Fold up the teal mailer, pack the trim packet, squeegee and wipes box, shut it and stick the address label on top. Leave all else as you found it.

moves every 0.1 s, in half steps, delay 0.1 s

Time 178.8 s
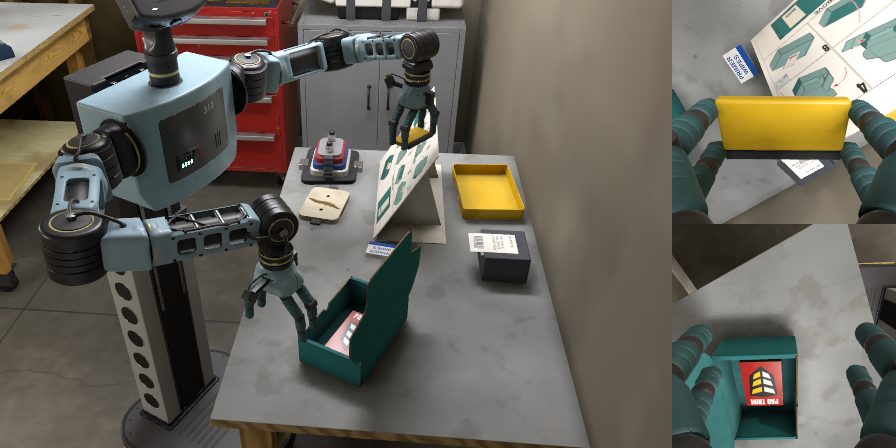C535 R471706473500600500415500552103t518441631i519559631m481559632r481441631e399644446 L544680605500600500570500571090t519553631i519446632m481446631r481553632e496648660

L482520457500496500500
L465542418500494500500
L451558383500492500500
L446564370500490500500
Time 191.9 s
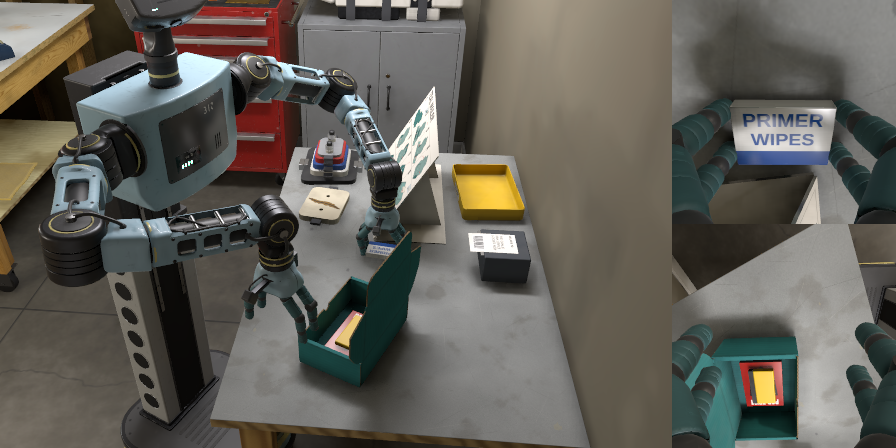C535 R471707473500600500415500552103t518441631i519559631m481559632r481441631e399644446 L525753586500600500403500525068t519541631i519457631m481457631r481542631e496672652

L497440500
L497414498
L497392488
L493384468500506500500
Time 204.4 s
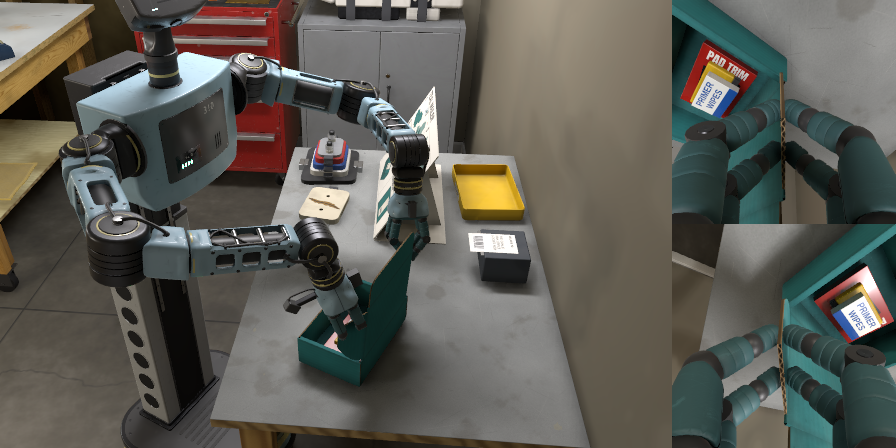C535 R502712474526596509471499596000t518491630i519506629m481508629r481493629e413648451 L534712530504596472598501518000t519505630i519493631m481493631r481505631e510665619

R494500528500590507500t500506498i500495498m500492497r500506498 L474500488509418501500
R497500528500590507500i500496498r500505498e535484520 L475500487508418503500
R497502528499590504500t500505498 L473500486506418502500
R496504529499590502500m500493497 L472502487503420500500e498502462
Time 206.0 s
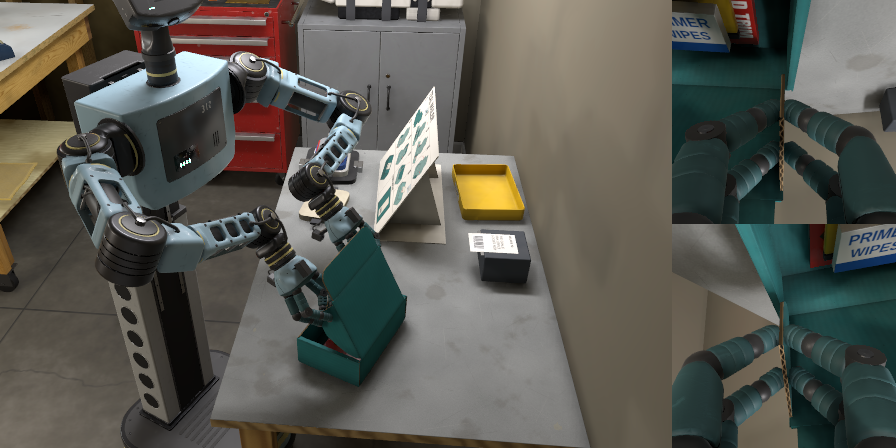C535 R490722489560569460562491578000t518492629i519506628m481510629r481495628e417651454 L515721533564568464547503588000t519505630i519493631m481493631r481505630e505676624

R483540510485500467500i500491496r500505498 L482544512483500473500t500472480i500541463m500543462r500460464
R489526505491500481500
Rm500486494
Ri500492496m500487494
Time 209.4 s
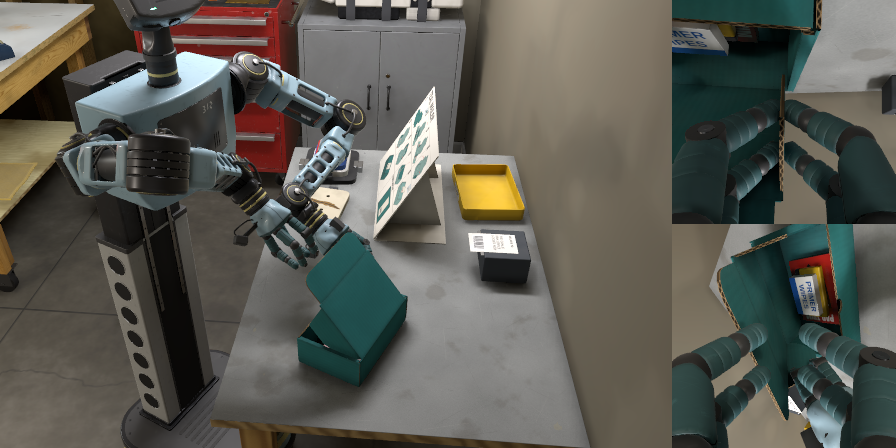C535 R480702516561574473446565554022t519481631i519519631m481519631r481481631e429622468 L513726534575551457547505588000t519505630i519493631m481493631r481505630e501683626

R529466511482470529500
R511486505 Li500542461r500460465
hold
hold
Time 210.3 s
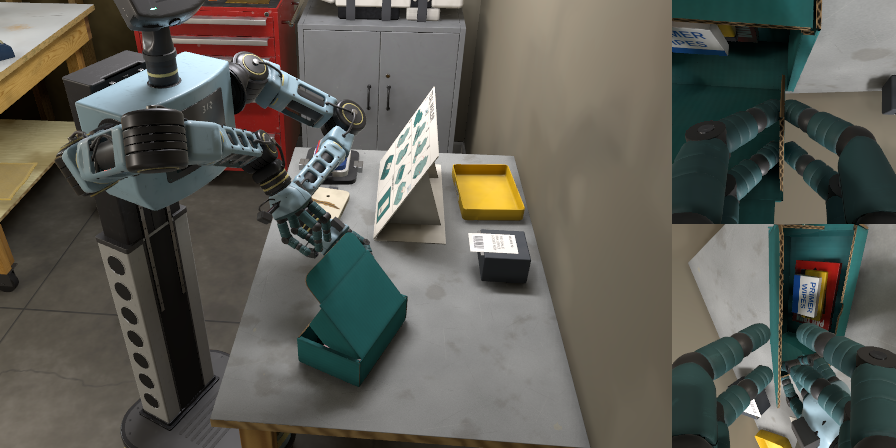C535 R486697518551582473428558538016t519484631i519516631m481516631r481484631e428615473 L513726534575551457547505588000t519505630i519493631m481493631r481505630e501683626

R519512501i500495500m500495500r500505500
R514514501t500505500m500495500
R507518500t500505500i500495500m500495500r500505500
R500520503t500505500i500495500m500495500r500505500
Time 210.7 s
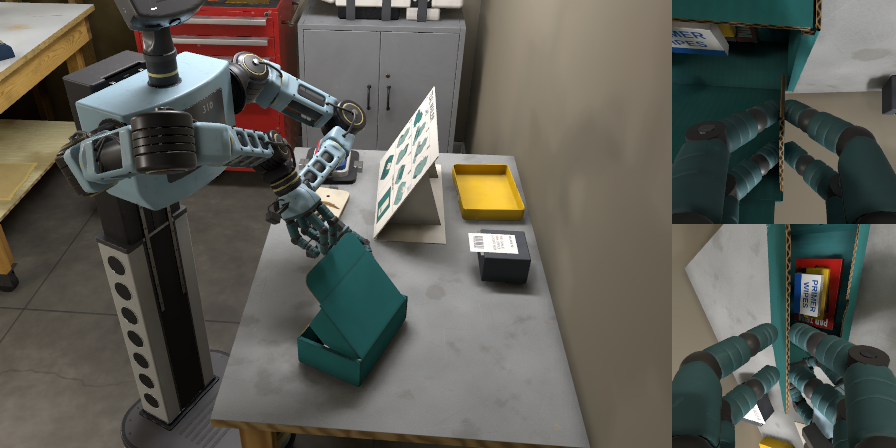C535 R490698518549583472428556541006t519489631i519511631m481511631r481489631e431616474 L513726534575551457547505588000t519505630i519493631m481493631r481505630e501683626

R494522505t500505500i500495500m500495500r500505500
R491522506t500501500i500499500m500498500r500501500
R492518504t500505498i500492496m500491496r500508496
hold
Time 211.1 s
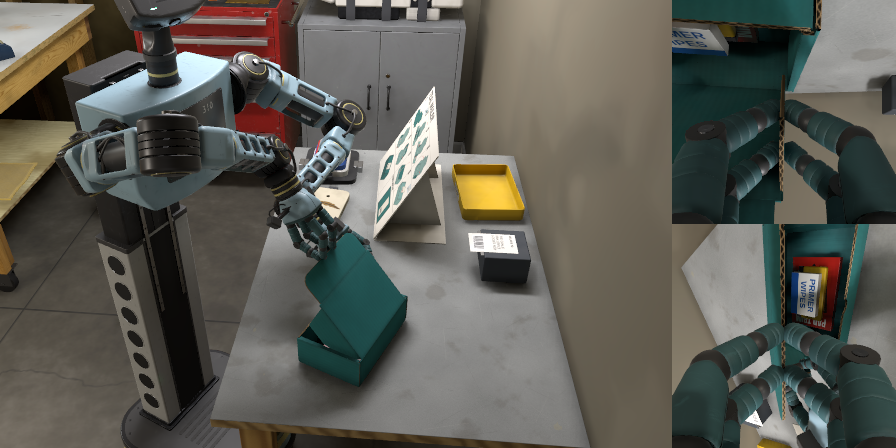C535 R490701519549583472428557541000t519494631i519507631m481506632r481493631e432618475 L513726534575551457547505588000t519505630i519493631m481493631r481505630e501683626

Rt500505498i500492497m500491496r500508497
Rt500505498m500493497
hold
Rm500492497
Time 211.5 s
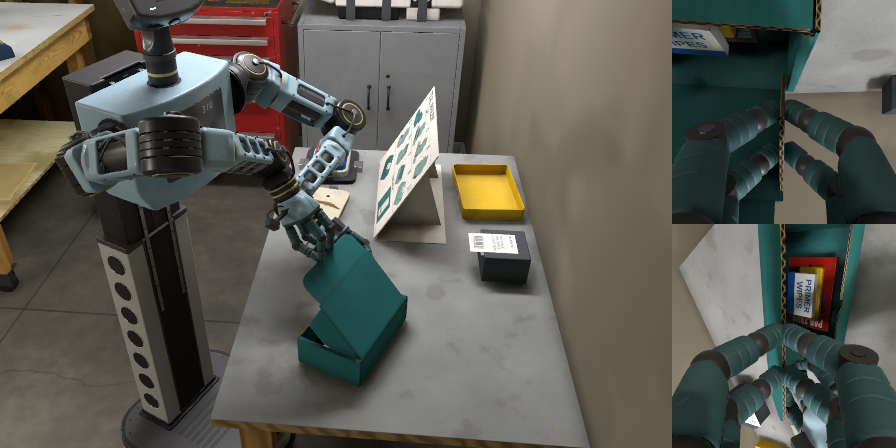C535 R489703519549583472428557541000t519494631i519504630m481504631r481494630e433619475 L513726534575551457547505588000t519505631i519493631m481493631r481505630e501683626

Lt500478486i500535472m500535474r500468476
Lt500492496i500514493m500513494r500488494
Lt500501500i500499500m500499500r500501500
Lt500503500i500497500m500497500r500503500
Lt500504500i500495500m500495500r500505500
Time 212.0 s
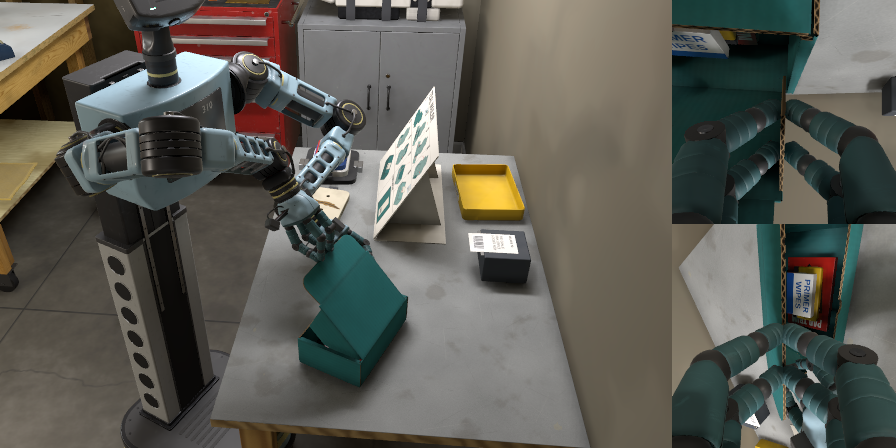C535 R489703519549583472428556541000t519495630i519504630m481504631r481494631e433619475 L513727534574552457547504588000t519507631i519491631m481491631r481506631e501683626

Lt500517499i500483499m500484499r500518499
Rm500492496 Lt500530499i500473500m500472499r500529500
Lt500540498i500465500m500465500r500536500
Rr500508496 Lt500538499i500462500m500462500r500539500
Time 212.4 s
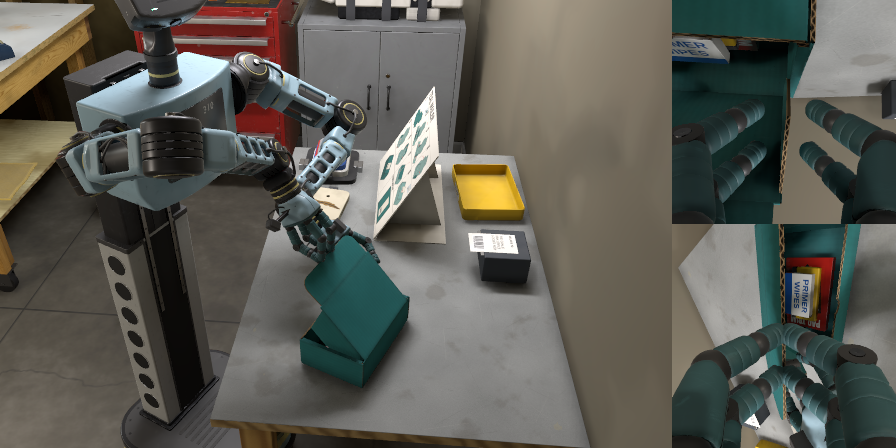C535 R489703519549583472428556541000t519495630i519505631m481504631r481494631e433619475 L513727534573553458547504588040t519529631i519473631m481473631r481526631e501683626

Lt500523500i500473500m500474500r500528500
Li500484499
Lm500494499
hold
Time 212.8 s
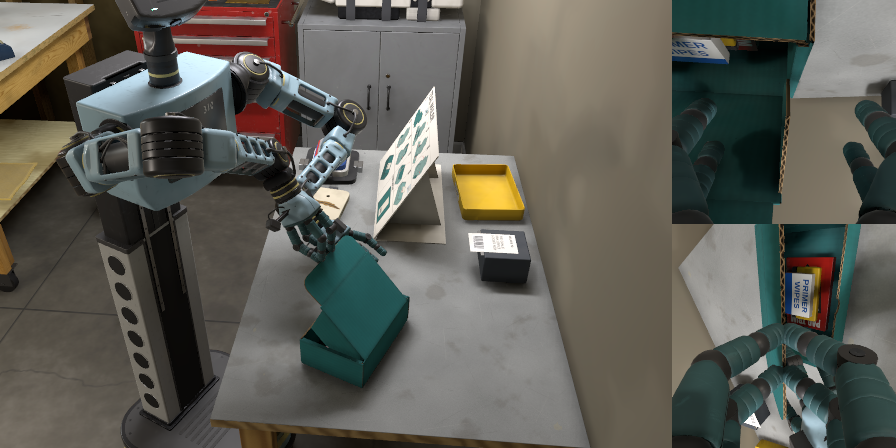C535 R490703519549583472428556541000t519495630i519505631m481505631r481493631e433619475 L513727534573553458547504588100t518559631i519443632m481443632r481558632e501683626

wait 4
L488496506
L478490514501498498500e501498498
L465478521
L455468524502500497500
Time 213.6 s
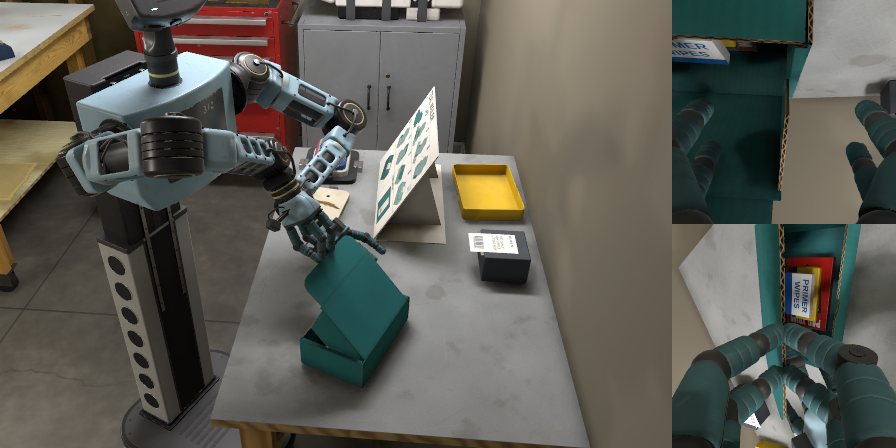C535 R490703519549583472428556541000t519495630i519505631m481505631r481494631e433619475 L512727535574553458547504588102t518559631i519441631m481441631r481559631e501683627

L451460526504504498500
Ri500492496 L458460531505506496500
L488470548
L525482568506502502500
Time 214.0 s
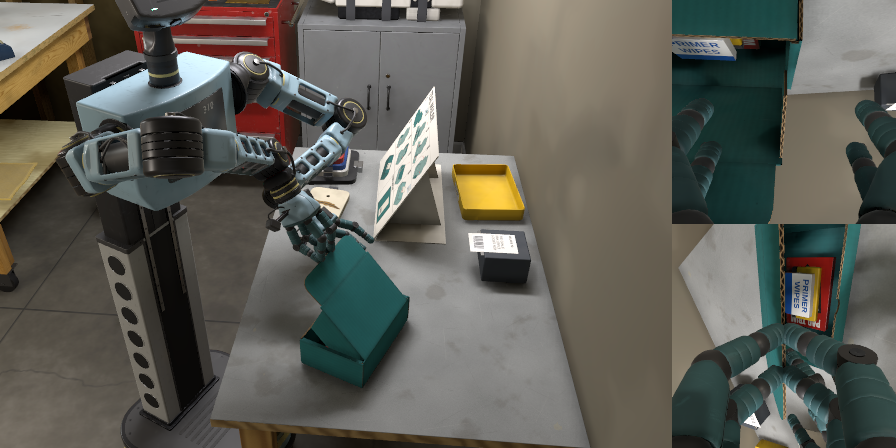C535 R489703519549583472428556541000t519495630i519505631m481505631r481494631e433619475 L505721539574553458548502587102t518559631i519441631m481441631r481559631e502682628

L556484575518500523500
L575476574530500547500e507402589
L579466565539500565500e510394569
L578458549540500574500
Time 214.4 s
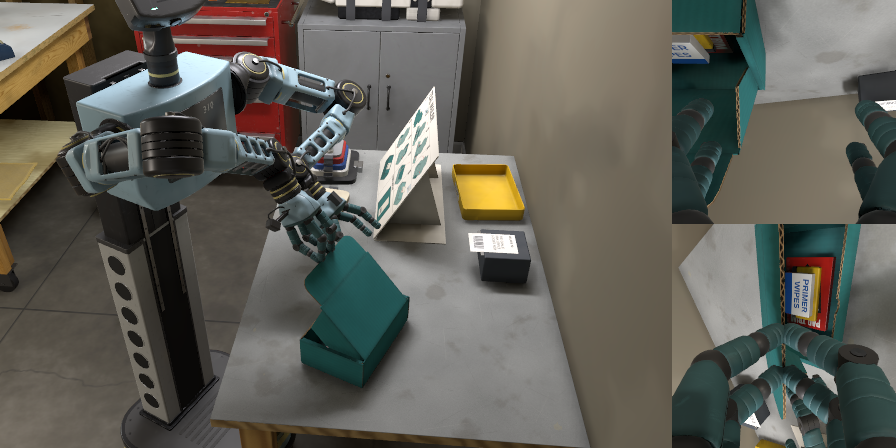C535 R490703519549583472428556541000t519495630i519505631m481504631r481494630e433619475 L511719550568563462549499587102t518559631i519441631m481441631r481559631e502673641

L574446507536498570500
L574436462531498562500
L573430427528500557500
R497500498502500501500t500506498i500490496m500491496r500509496 L567432410526502553500
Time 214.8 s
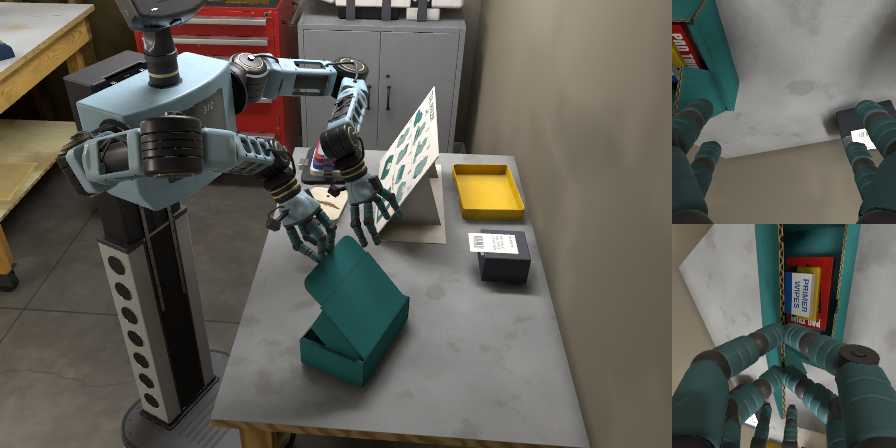C535 R490703519549583472428556541000t519494631i519506631m481504631r481494630e433619475 L524713555540589479549499587102t518559631i519441631m481441631r481559631e505661642

Rt500505498i500492496m500492496r500508497 L546448402516508546500
L525472397503512540500
L504500392489518532500
L491524387480522525500
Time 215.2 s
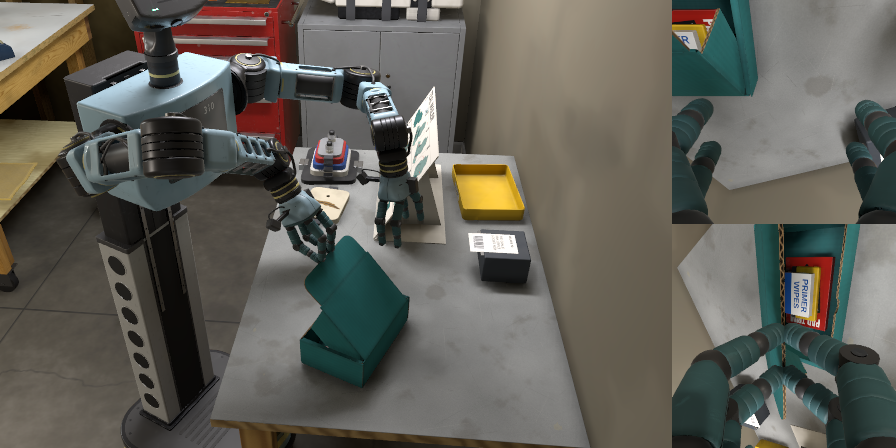C535 R490703519549583472428556541000t519494631i519506631m481504631r481494631e433619475 L533704540513598489551503586102t518559631i519441631m481441631r481559631e511658621

L483538384472524522500
L478544383469524519500e488528427
Rm500493497 L478544383466524520500
L478544383467524518500
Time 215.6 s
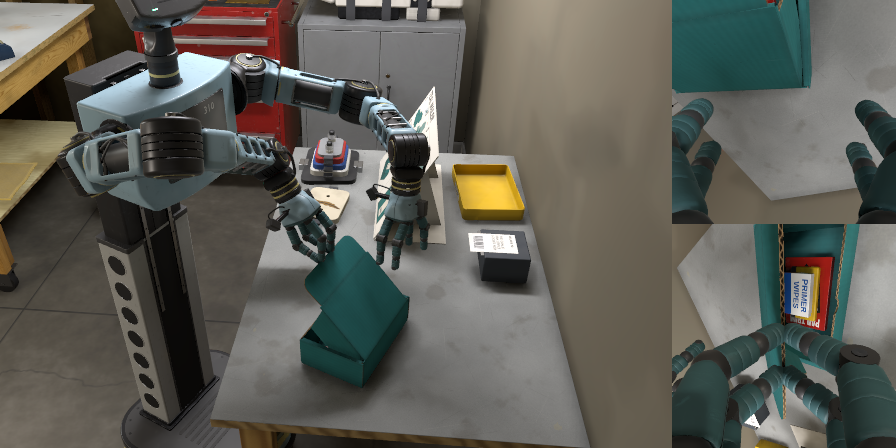C535 R489703519549583472428556541000t519494631i519506631m481504630r481494631e433619475 L531708522497597476560521577102t518559631i519441631m481441631r481559631e510662608

L477546382467524518500
L478544388467522518500
L483534418476516512500
L488522455
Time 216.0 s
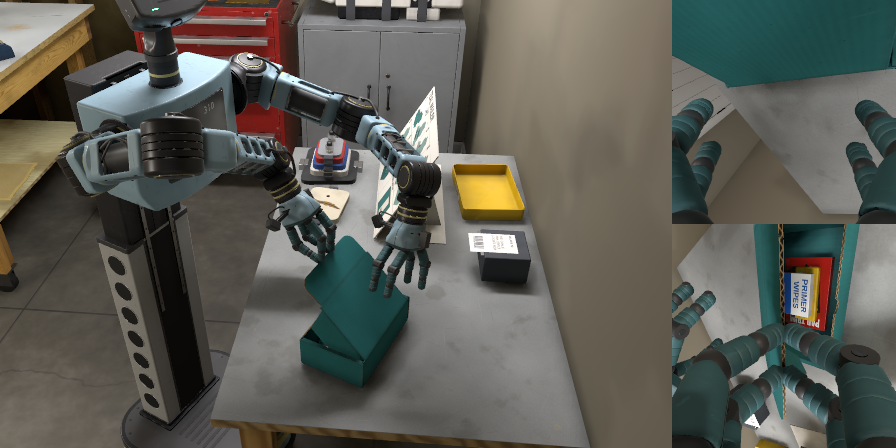C535 R489703519549583473428556541000t519494631i519506631m481504631r481494631e433619475 L528715503481591462566540563102t518559631i519441631m481441631r481559631e506666594

hold
hold
hold
hold
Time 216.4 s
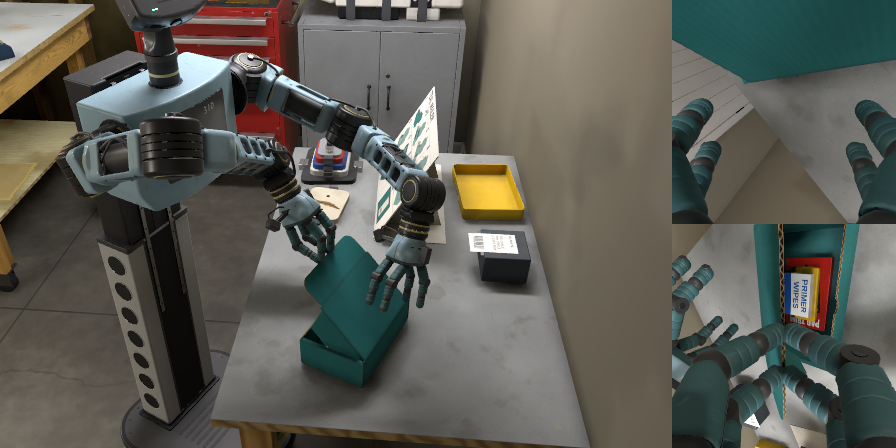C535 R489703519549583473428556541000t519495631i519506631m481505631r481494631e433619475 L526717497477587457567546558102t518559631i519441631m481441631r481559631e504668589

L490538483500498500500
L482572467
L477586461
L475574467
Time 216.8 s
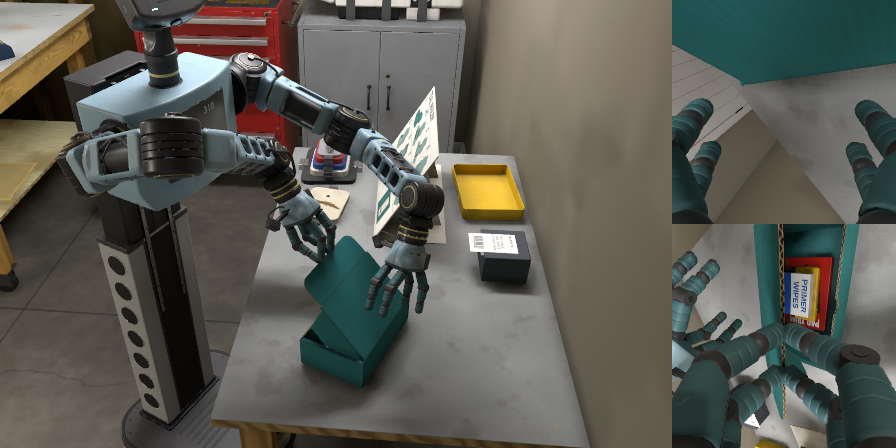C535 R489703519549583472428556541000t519495631i519506631m481504631r481494631e433619475 L526722495477587457567546558102t518559631i519441631m481441631r481559631e502669586

L476554478
R497502500498500499500 L478536489498498499500
R493516503494498491500 L482522497
R489530505488498482500 L484512501
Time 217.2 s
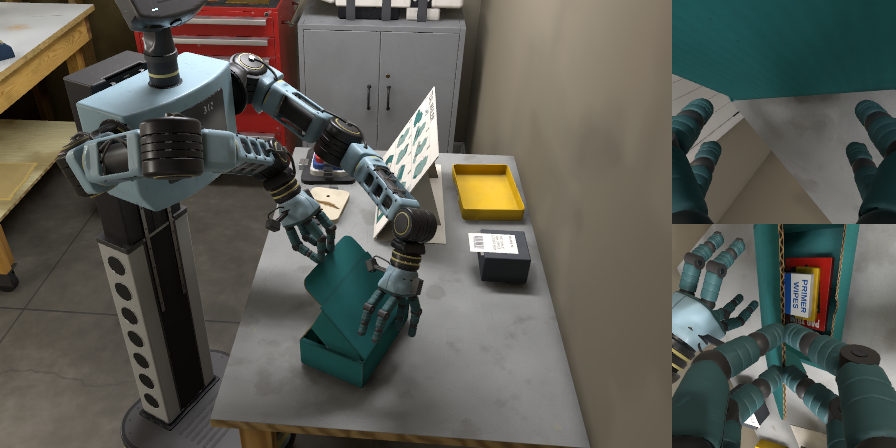C535 R489703519549583473428556541000t519495631i519506631m481504631r481494631e433619475 L522732490477587457567546558102t518559631i519441631m481441631r481559631e497672580

R486540505483498473500
R486542505480498463500
R493544503476500455500
R499546502472500450500
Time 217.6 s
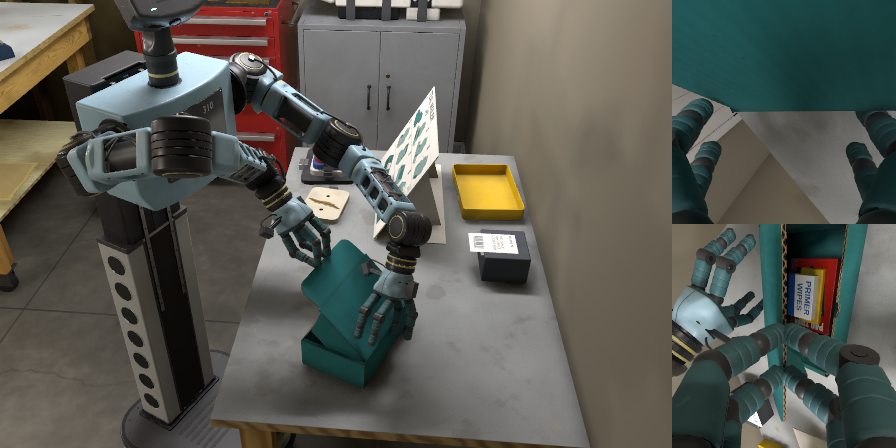C535 R487707519559574467435567536000t519496630i519505630m481504630r481494631e437621479 L521734490478587456567546558102t518560631i519441631m481441631r481559631e497674581

R506548499470500446500
R512550497469500443500e556602573 Lt502497501
R515552496471498444500e544622552 Lt503497501
R512550497473498446500e530640537 Lt503497501
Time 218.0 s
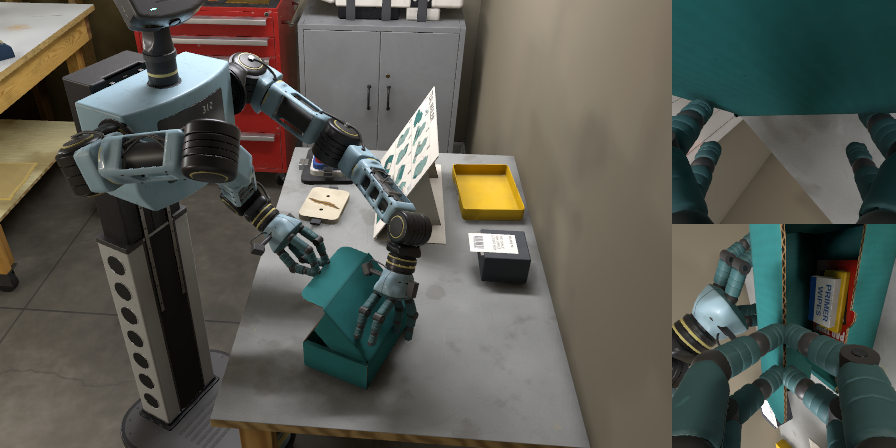C535 R487714519576550457456587524000t519495630i519505630m481503630r481495630e446630491 L521733490478587456568546558104t517561630i519441631m481441631r481559631e497674581

R512552494475500450500i500496499m500493497e516636529 Lt503497501
R513552492476500455500i500495498r500506497e504630522 L492502501501500498500i500502501
R516554492481500464500e495608511 L490502503501500496500i500503501
R516554492e486590495 L490502503500502493500
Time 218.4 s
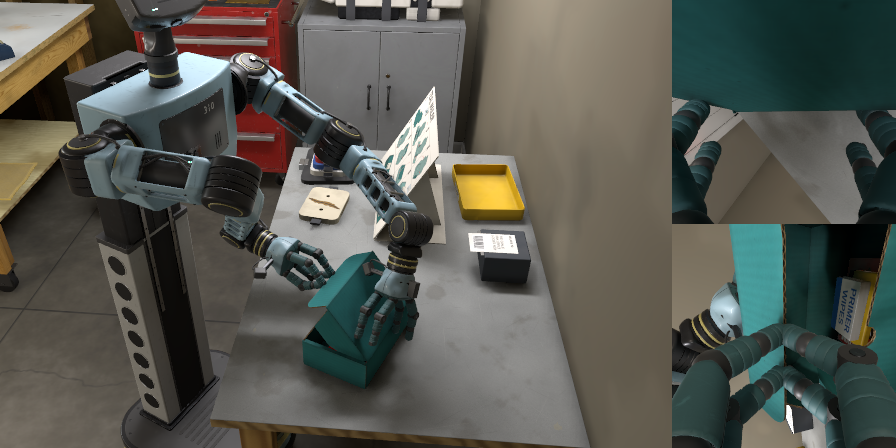C535 R490721518585521452482598510000t519496630i519503630m481503630r481496630e450651496 L521733490478587456567547558104t519560631i519439630m481441631r481559631e497674581

R513548492500500500500e483556473 L489502505500502490500i500504501
R507542493511500523500e479528448 L488504503499504487500
R504534495521498540500i500493497r500509496e472508426 L488504503499506484500
R501530498526498549500t500506497i500491496m500491496r500510495e471492420 L486506505499508484500i500505502
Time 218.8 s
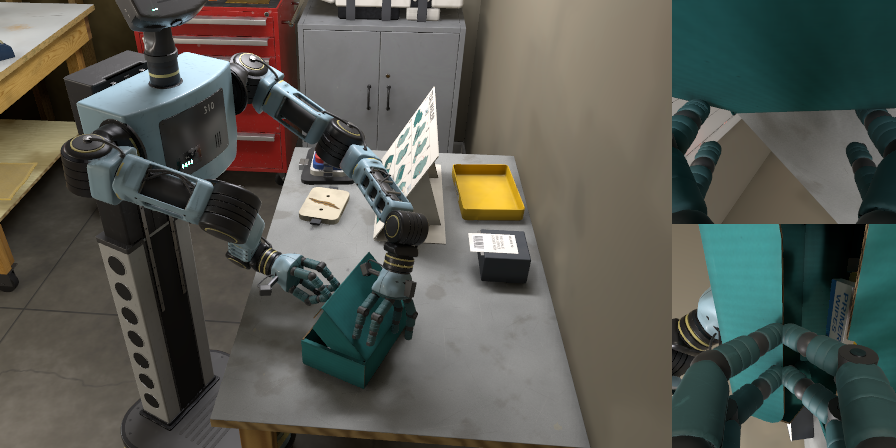C535 R492729517586515451487599507000t519494631i519505630m481504630r481494631e448663494 L520734490481588456570543556104t519559631i519439630m481441631r481559631e498674583

R497524500530498551500t500507497i500490495m500490495r500512495 L486506505500508483500
R496520502530500551500t500508496i500488494m500488494r500514494 L485506504500508483500t500498500
R495516504529500548500t500509496i500487493m500487493r500515493 L486508505501508481500i500506502e507496510
R495514504528500547500t500510495i500486492m500485492r500516492 L486508505501508481500
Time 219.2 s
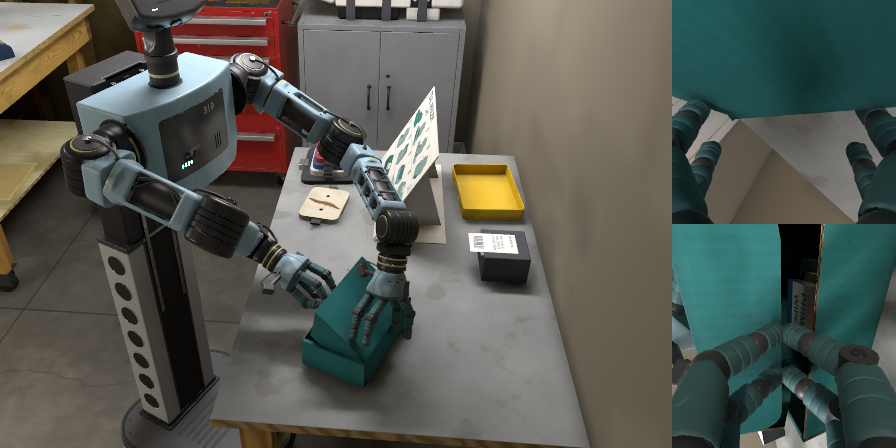C535 R492734517578544456461590521000t519494631i519505631m481504631r481493631e444661483 L519734490487589456576537553103t520559631i519439631m481441631r481559631e500675586

R495510504523500539500t500511495i500484492m500484492r500517492 L488508503503506482500
R495506504519500531500m500483491r500518491 L489510505503506485500i500507502
R495506504t500512494i500483491m500482490r500519490 L490508503504504488500t499499501i500508502
Rt500514493i500483490r500521488 L493508503
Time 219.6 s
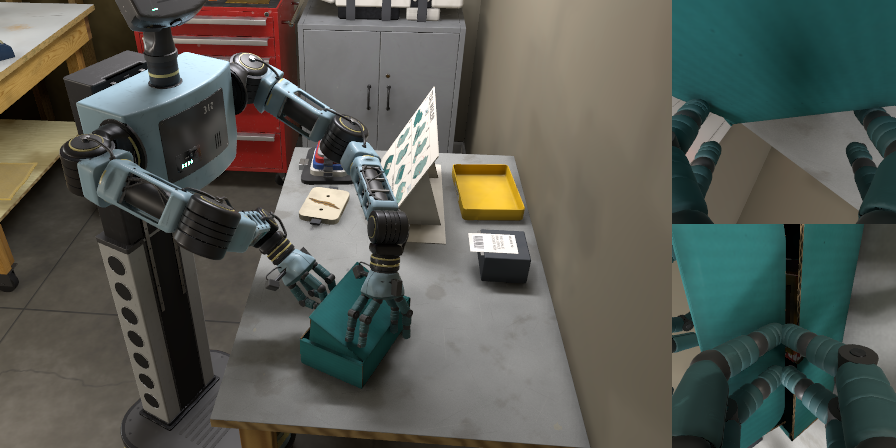C535 R491737517566565463443576532000t519494631i519504630m481503630r481493631e441657477 L518735491493590456580531551103t519558631i519439631m481441631r481559631e501674588

R496506502504498505500i500482490m500481489r500522488 Lt499500500i500509502
Rt500516492i500481489m500480488r500524486
Ri500480488m500479487r500525485 Li500509502
Rt499517491i500479487m500478486r500526484 Li500509502
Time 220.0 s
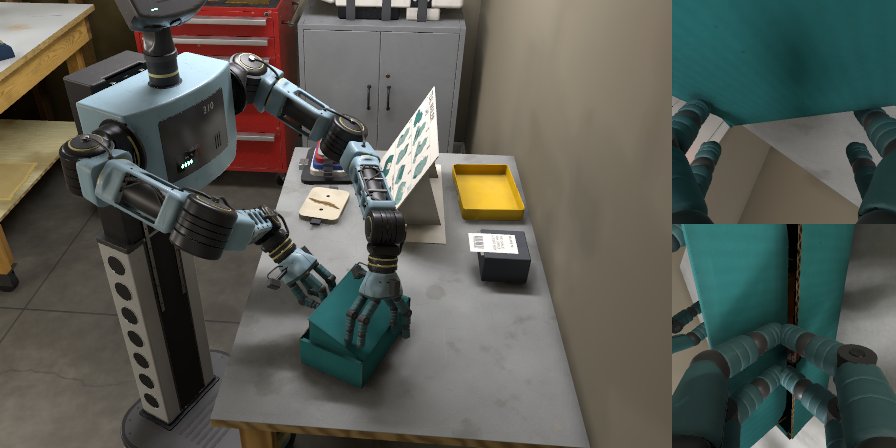C535 R491737518564569465440573533000t519493631i519503629m481503630r481493632e440656476 L518735491495590456581530551103t518558631i519439631m481441631r481559631e501674588

R496504502 Lt501500500i500510502
R492500504t500510494i500488492m500487492r500517490 L494508501503506492500
R484492508t500495499i500506499m500506499r500499497 L493510500504508488500
R469478505t500485500i500519501m500519501r500486499 L492512501506510482500i500510502
R459464495500500503500t500484501i500519502m500519501r500484500 L492512501505508479500i500510502
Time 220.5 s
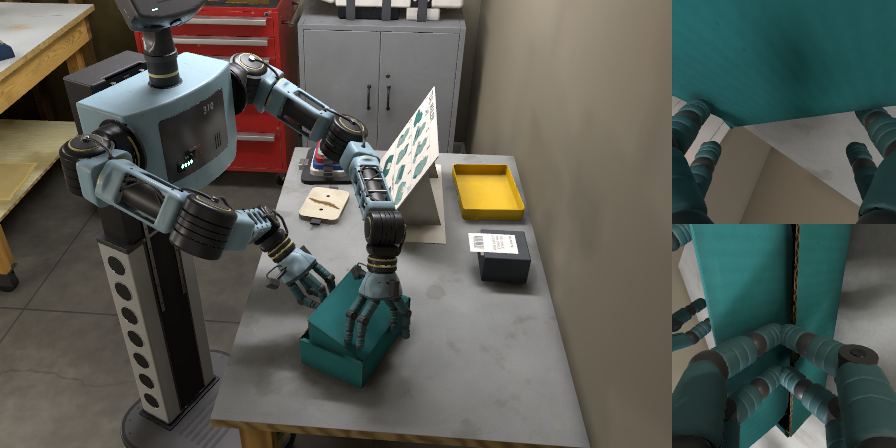C535 R490737518563569465439572533000t519493630i519504629m481504630r481493631e440656476 L517735490495590457582528550103t519559631i519440631m481441631r481559631e501674588

R458456472506500512500t500484502 L492512501508506479500i500510502
R465458450511502523500t500489501i500507501 L493514503510504480500i500510502
R471462434518502530500t500496500 L494514501513504482500
R476464428520502534500t500501500 L496514502515504483500
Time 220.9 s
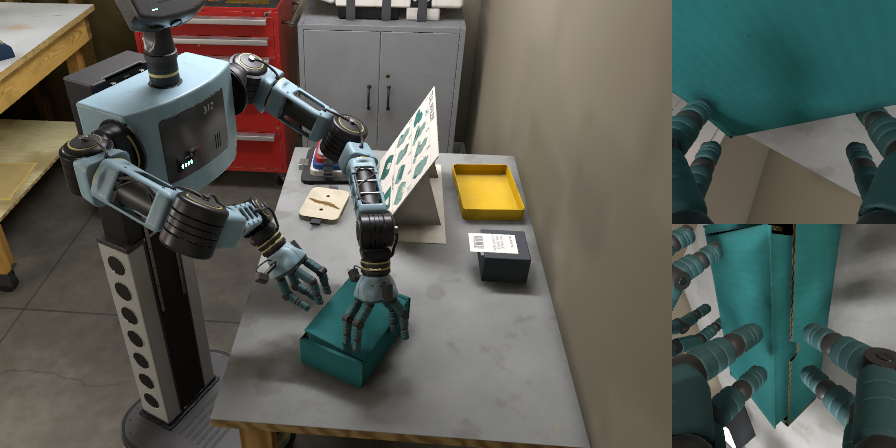C535 R484731515560573467436568535030t519476631i519522631m481522631r481478631e437651470 L516736490502591459586519548102t519559631i519441631m481441631r481559631e501674587

R477464426521500535500 L498512503514502488500
R478464425520500537500 L498508503513502489500
R480464426520500537500 L499510504i500509503
R480464426520502537500e425456460
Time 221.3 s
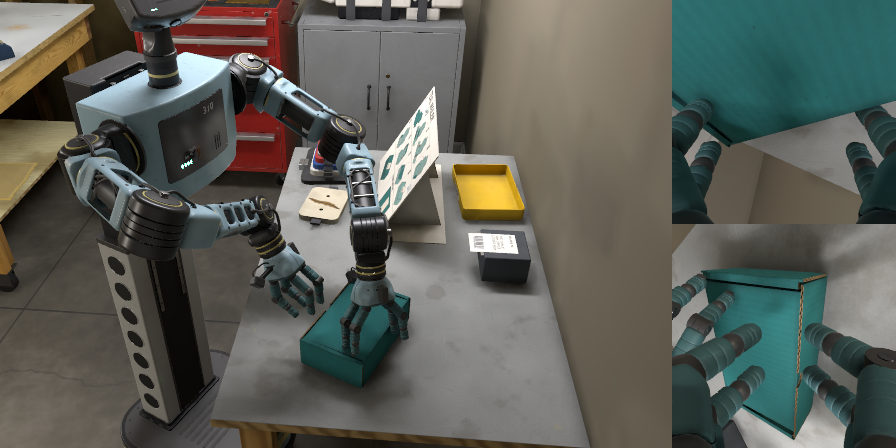C535 R480726503544586475425551542030t519477631i519523631m481523631r481477631e424642458 L516737490507593465587511548101t519559631i519441630m481441631r481559631e500673584

R480466426521502535500e429464466 L501506506496500499500
R481466424521502535500 L501500508486500505500
R481466424521502535500 L505488511485500511500
R480466426520500537500 L507466517489498512500
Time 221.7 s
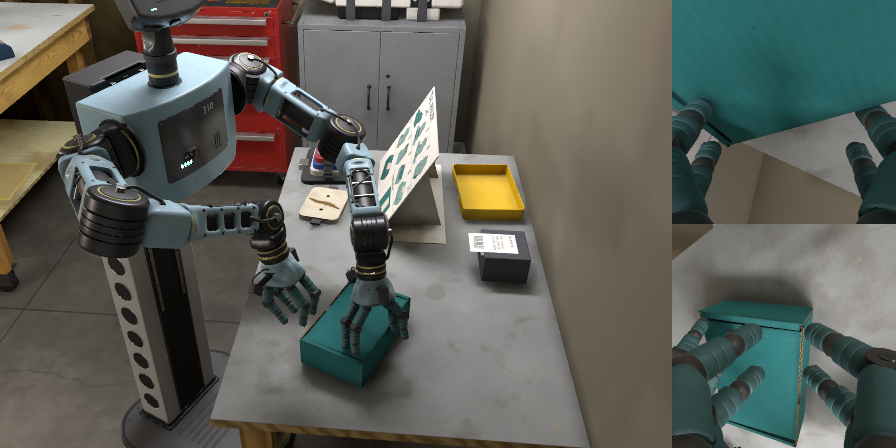C535 R476721491526596485417530547030t519477631i519523631m481523631r481477631e412636452 L516737490506593464587513548101t519559631i519442631m481441631r481559631e500673585

R478466428520500537500 L508430533493498510500i500505501
R479468430520500534500 L507402545i500495499
R484476451514500525500 L505414541i500492498
R490486473 L503446527i500492498
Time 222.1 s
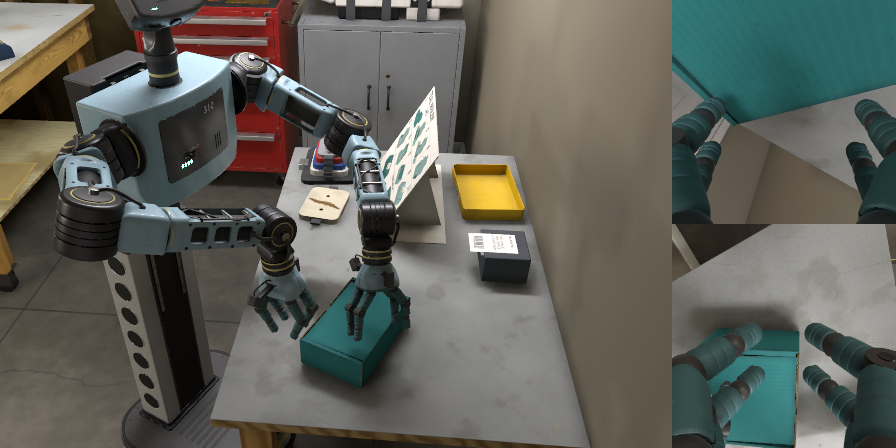C535 R473716479506600497413507550030t519477631i519523631m481523631r481477631e405635449 L517729494501591459585520548093t519559631i519449633m481441631r481559631e504671592

hold
hold
hold
L498498503
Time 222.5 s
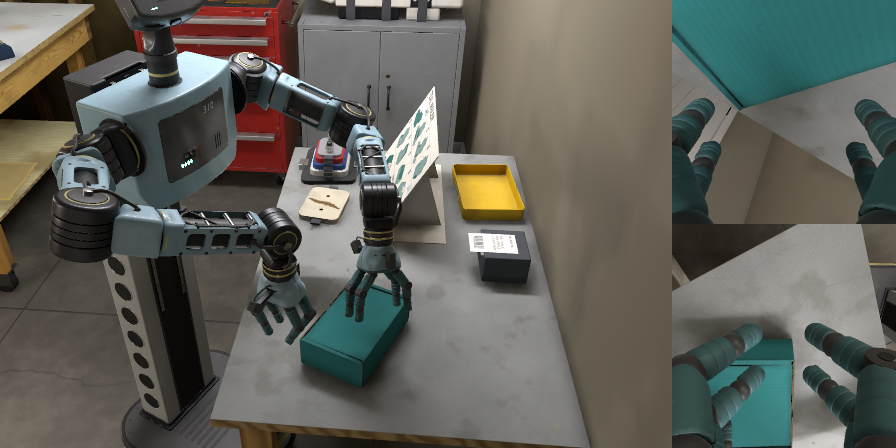C535 R472714475500600500413500550030t519477631i519523631m481523631r481477631e404635449 L518722497501591459585521548101t519559631i519442632m481441631r481559631e506669595

hold
hold
L527500544502506477500t500494500i500505500m500506500r500495500
L555500584505512452500t500488500i500511500m500512500r500489500
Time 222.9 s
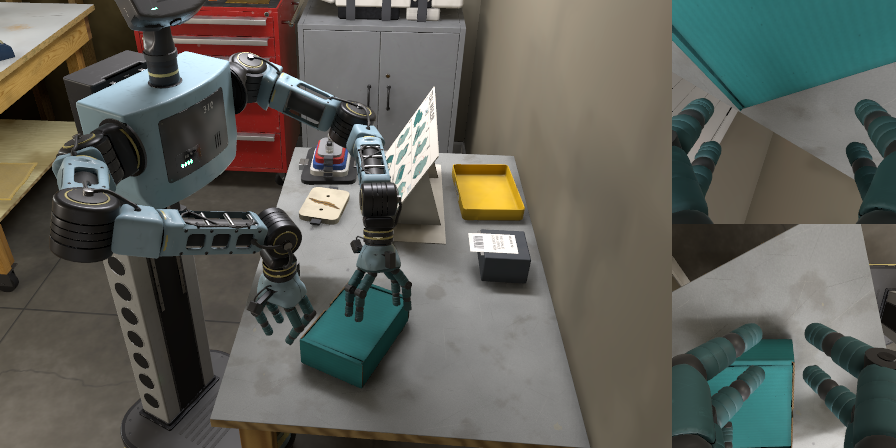C535 R472715475500600500413500550030t519477631i519523631m481523631r481477631e404635449 L518722497501591459586520548101t519559631i519441631m481441631r481559631e506669595

L578500621510516435500t500488500i500511500m500512500r500489500e527478606
L586500634513518428500t500488500i500511500m500511500r500490500e522472610
L586502637518516427500t500488500i500511500m500511500r500490500
L586504637522516425500t500488500i500511500m500512500r500489500
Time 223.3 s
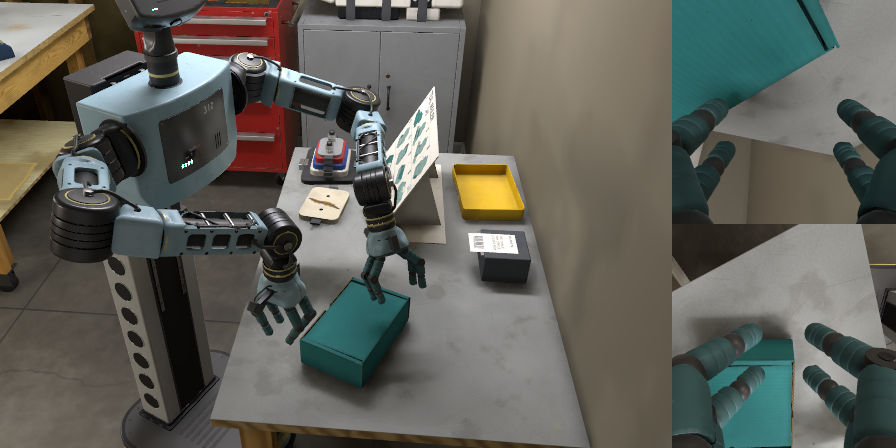C535 R472715475500600500413500550030t519477631i519523631m481523631r481477631e404635449 L530722515529588462591488540074t519544631i519453632m481454631r481547632e509666609

L586508637527514426500t500488500i500511500m500511500r500489500
L589510636530512428500t500488500i500511500m500512500r500489500
L589512636533510430500t500488500i500511500m500512500r500489500
L587516635536508430500t500495500i500512500m500512500r500488500
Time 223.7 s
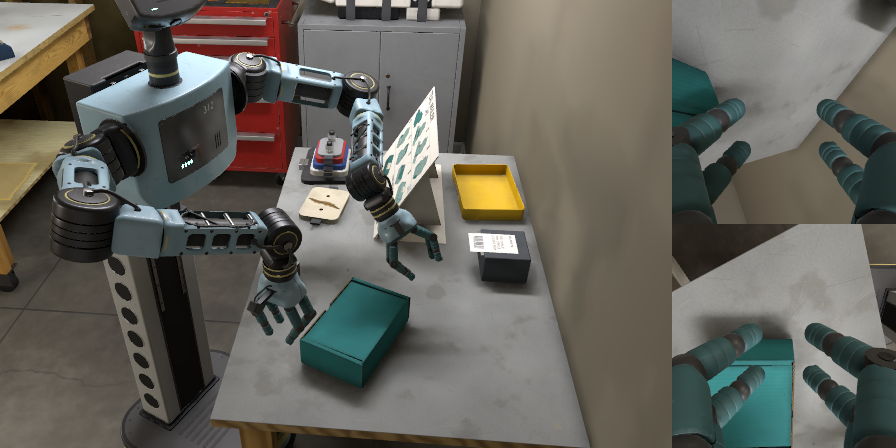C535 R472715475500600500413500550030t519477631i519523631m481523631r481477631e404635449 L545723536559575470580448529047t519529631i519466632m481467631r481535632e509664625

L587520635540506431500t500496500i500506500m500505500r500493500
L585524631541502433500i500506500m500505500r500494500
L574522613538500444500t500497499i500504499m500504499r500496499e490510525
L560522591533498455500t500492498i500511497m500512497r500489497
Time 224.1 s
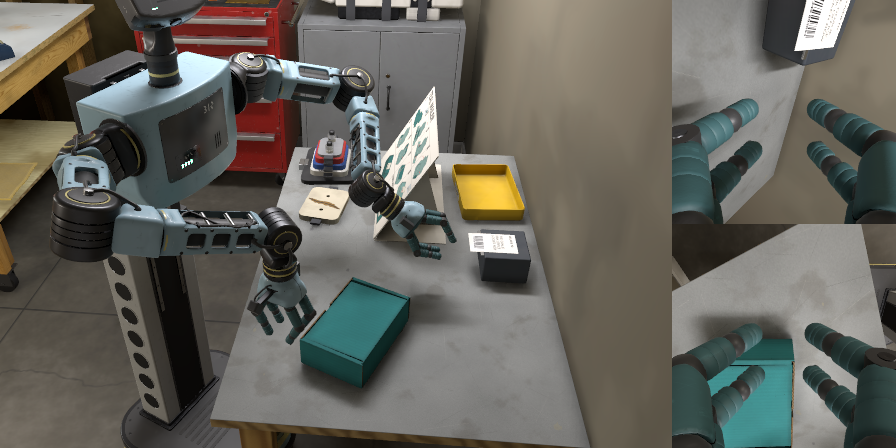C535 R472715475500600500413500550030t519477631i519523631m481523631r481477631e404635449 L560726557582554482556418512033t519524631i519475632m481475631r481526632e507664636

L551520576528498461500t500499500i500502500m500501500r500498500
L542518565523496468500
L529512546516498477500t500504501r500503501
L514506528509498487500i500498500
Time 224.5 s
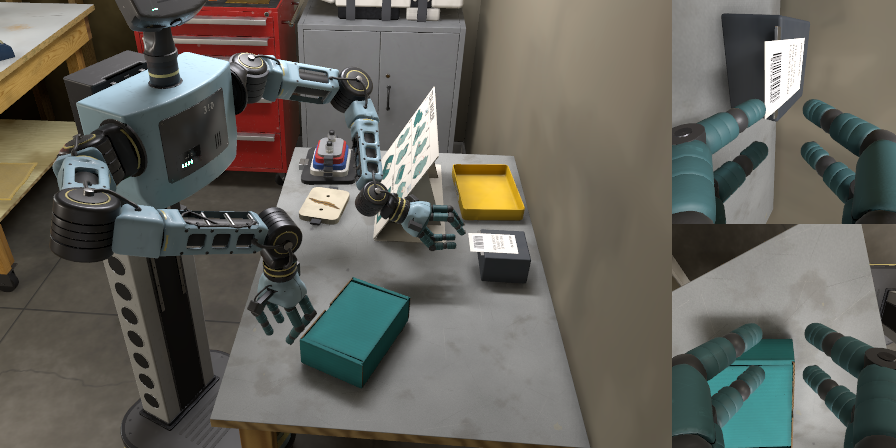C535 R472715475500600500413500550030t519477631i519523631m481523631r481477631e404635449 L569729570592537490538407499027t519522631i519479631m481479631r481522631e505666638

hold
hold
hold
hold
Rt500495500i500505500m500505500r500495500 L505514504499500492500
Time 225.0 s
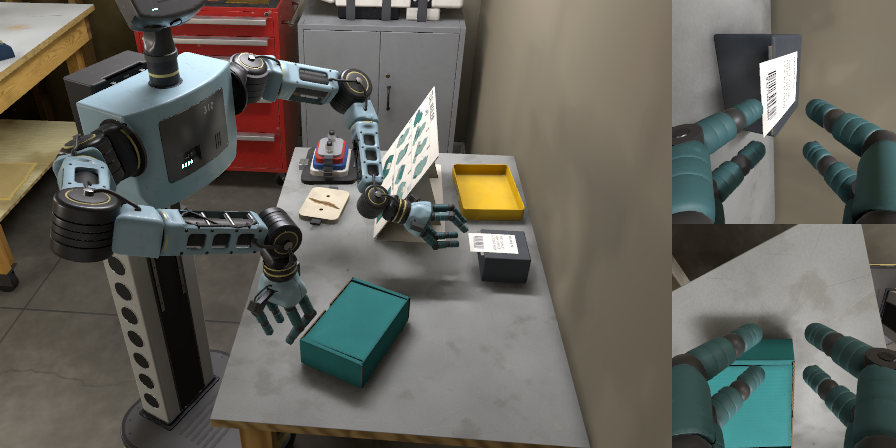C535 R472715475500600500413500550030t519477631i519523631m481523631r481477631e404635449 L570730572594534491534406497030t519523631i519477631m481477631r481523631e505667638

L513528507499502484500
Ri500505500 L517542510498502479500
L522544511498502476500
L528536506
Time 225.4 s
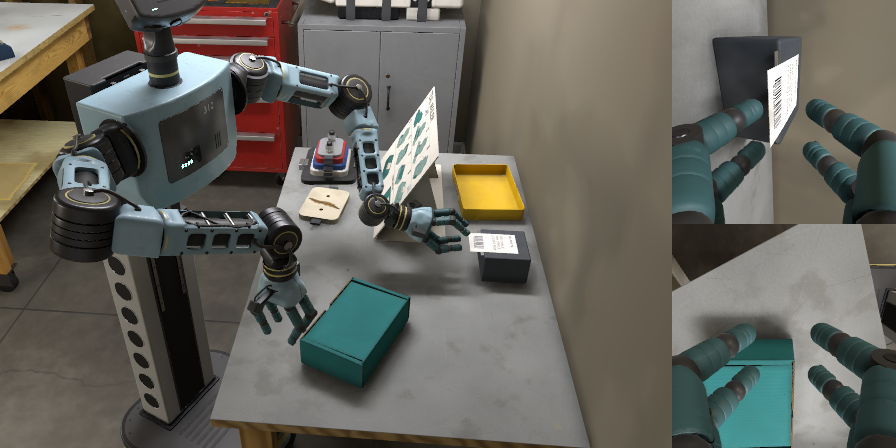C535 R472715475500600500413500550039t519472631i519527631m481527631r481472631e404635449 L573734573596527490527404497030t519523631i519477631m481477631r481523631e505670636

L534522500
L536510499
L531502498
L521500498
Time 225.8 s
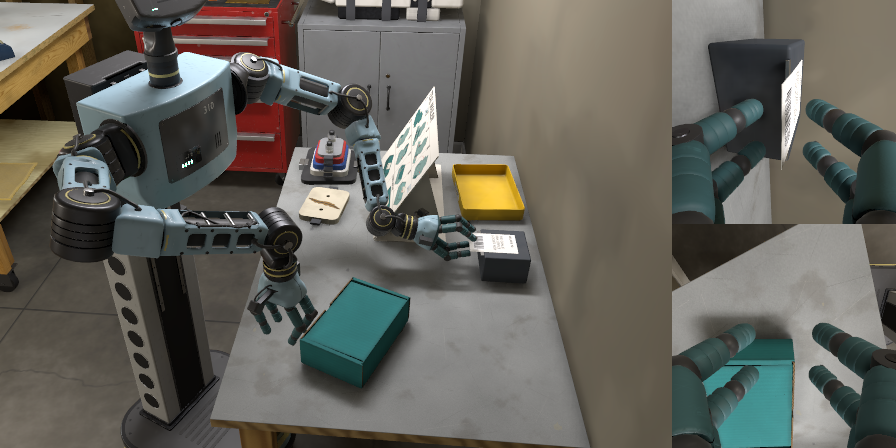C535 R472715475500600500413500550040t519472631i519528631m481528631r481472631e404635449 L578738573597521490521402498030t519523631i519477631m481477631r481523631e505674632

hold
hold
hold
L499498502
hold
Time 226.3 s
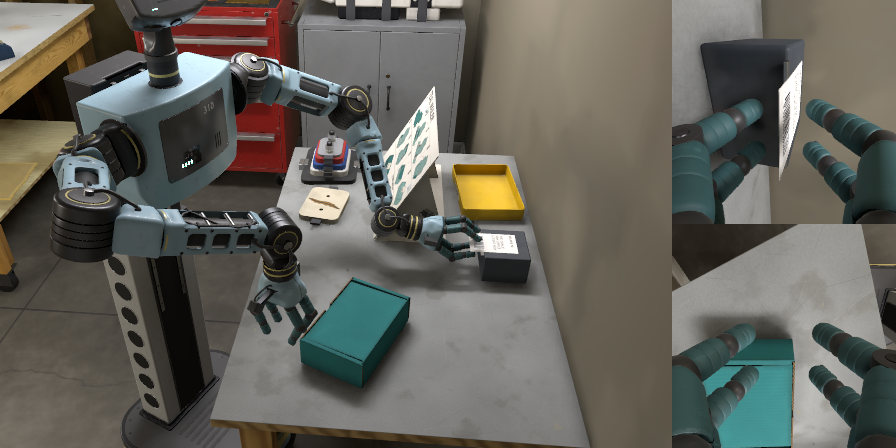C535 R472715475500600500413500550040t519472631i519528631m481528631r481472631e404635449 L580738573597521490521402498030t519523631i519477631m481477631r481523631e505674631

Lt500495500i500505500m500505500r500495500
hold
Lt500495500m500506500r500495500
Lt500495500i500505500m500506500r500494500
Lt500495500i500505500m500505500r500495500
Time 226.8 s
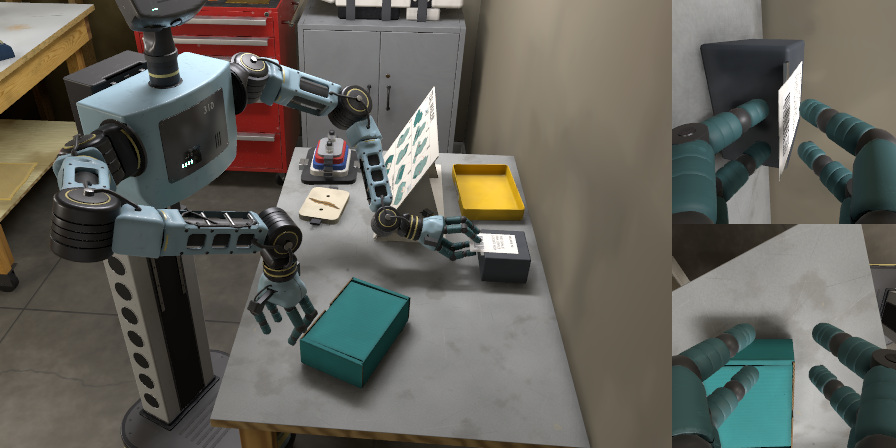C535 R472715475500600500413500550040t519472631i519528631m481528631r481472631e404635449 L580738573597521490521402498020t519518631i519482631m481482631r481519631e505674631

Lt500495500i500505500m500506500r500495500
Lt500495500i500505500m500506500r500494500
Lt500495500i500505500m500506500r500495500
Lt500495500i500505500m500506500r500495500
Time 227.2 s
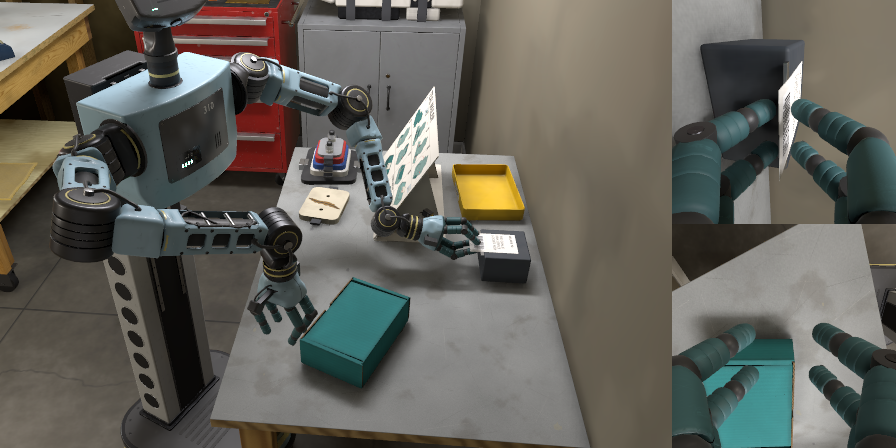C535 R472715475500600500413500550040t519472631i519528631m481528631r481472631e404635449 L580738573597521490521402498008t519512631i519487631m481489631r481512631e505674631

Lt500495500i500505500m500506500r500494500
Lt500495500i500505500r500494500
Li500505500
Lt500497498i500504498m500507497r500494497
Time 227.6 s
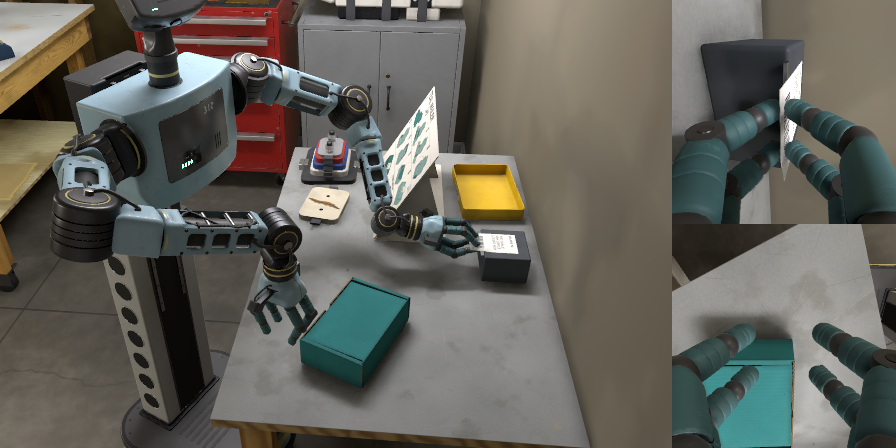C535 R472715475500600500413500550040t519472631i519528631m481528631r481472631e404635449 L580738573597521490521402498000t519507632i519492631m481493632r481508632e505674631

Lt500491495i500512493m500516491r500486492
Lt500486492i500520488m500524486r500479487
Lt500485492i500521487m500524485r500477486
Li500520488
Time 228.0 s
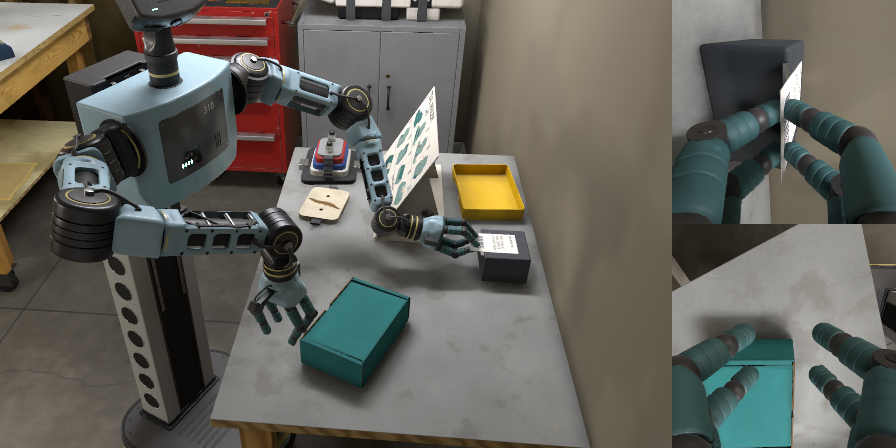C535 R472715475500600500413500550040t519472631i519528631m481528631r481472631e404635449 L581738573597521490521402498000t519506630i519494630m481495631r481506631e505674631

Lr500478487
hold
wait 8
L492496501
L483494503
